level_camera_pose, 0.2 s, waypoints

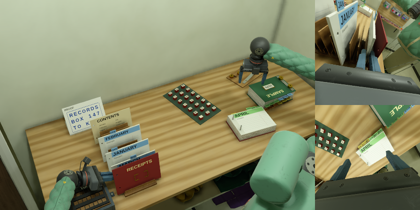R 468 1130 1330, 0 100 0, 100 0 -9, 102. L -195 1285 872, 88 34 34, 42 -21 -88, 11. Base. Camera 1388, 0 70 72, 100 1 0
R617783583500600500600500491102 L451821468588534534542479412011 B500500500

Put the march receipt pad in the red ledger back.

R617782583 L451818468588533534542479412000 B500500501
